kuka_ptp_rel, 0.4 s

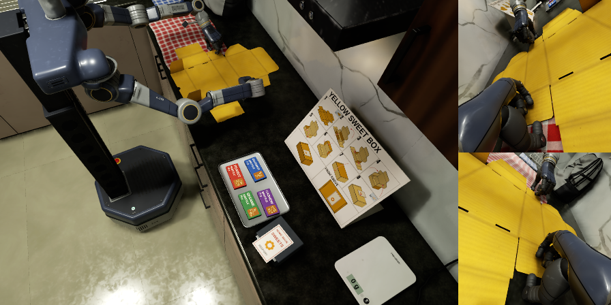R joints 20 62 -43 28 85 -75 -86, 642 -157 0, 5 18 -98, 25 95 19, 18, tips 17 23 106, 17 70 107, 6 43 74, -9 40 66, -21 39 60. L joints 21 64 -50 24 93 -76 -90, 643 173 1, 5 -18 -98, -23 95 -18, 18, tips 16 -23 107, 17 -70 108, 6 -43 75, -10 -41 66, -21 -39 60. Torso joints 599. Base. Camera 129 -1045 1067, 24 48 -84, 90 -44 0

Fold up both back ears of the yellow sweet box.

R: PTP_REL {A1 0.77, A2 -0.10, A3 0.28, A4 2.82, A5 -0.08, A6 -1.01, A7 1.76}
R: GRIP(17.2)
R: SET_thumb({thumb_x 0.1, thumb_y 1.2, thumb_z -0.1})
L: PTP_REL {A1 1.60, A2 -0.60, A3 -0.03, A4 4.56, A5 -0.59, A6 -0.37, A7 3.02}
L: GRIP(17.8)
